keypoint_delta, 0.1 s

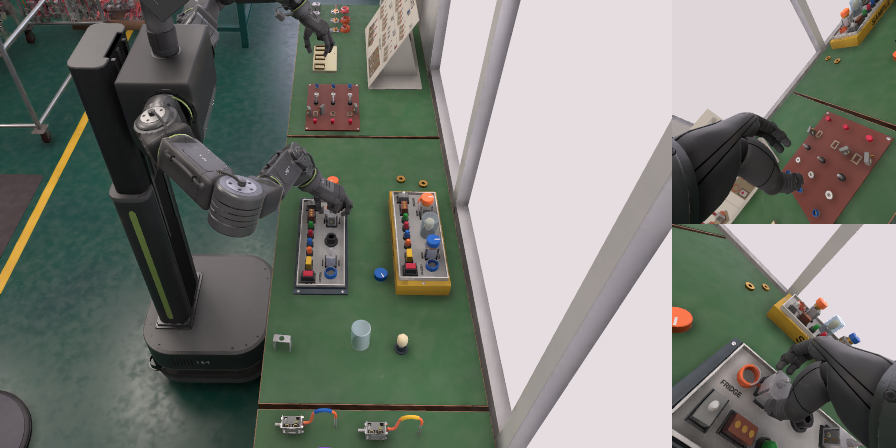R -4 1040 1007, 0 100 0, 100 0 0, 40, tips 12 13 104, 22 63 105, 4 69 105, -9 36 48, -19 34 44. L -49 900 1544, 0 100 0, -96 0 26, 36, tips 13 -15 105, 20 -64 106, 6 -64 105, -9 -34 55, -18 -33 50. Base. Camera 1090, 0 74 68, 100 -1 0

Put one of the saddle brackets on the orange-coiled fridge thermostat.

R493466474488500499513500499t500495500i498512500m501502500r500499505l501499503 L500500500496500501504500498t499501500r500500500l500500500 B500500500
